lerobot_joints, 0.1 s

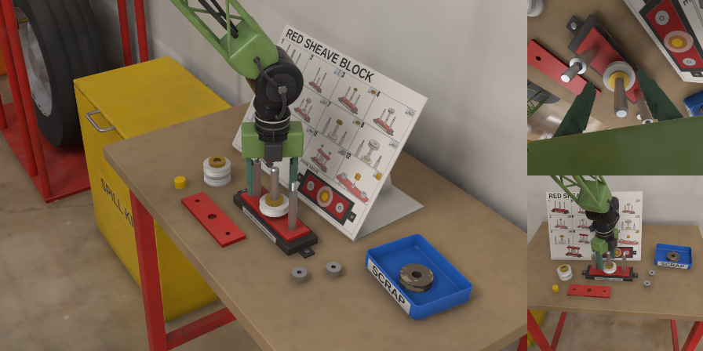R joints 4 47 95 0 38 -77, 913 -59 76, 0 0 -100, 96 -29 0, 69. Torso joints 687. Base. Camera 521 -1069 857, 29 77 -57, 94 -34 1
{"j1.pos": 3.9, "j2.pos": 47.1, "j3.pos": 95.2, "j4.pos": -0.1, "j5.pos": 37.6, "j6.pos": -76.8, "grip.pos": 66, "t1.pos": 687.1, "forward.pos": 0.0, "left.pos": 0.0, "turn_left.pos": 0.0}

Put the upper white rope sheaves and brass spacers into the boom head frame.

{"j1.pos": 1.2, "j2.pos": 45.5, "j3.pos": 97.3, "j4.pos": -0.1, "j5.pos": 37.0, "j6.pos": -78.1, "grip.pos": 66, "t1.pos": 686.9, "forward.pos": -0.1, "left.pos": 0.1, "turn_left.pos": 0.0}
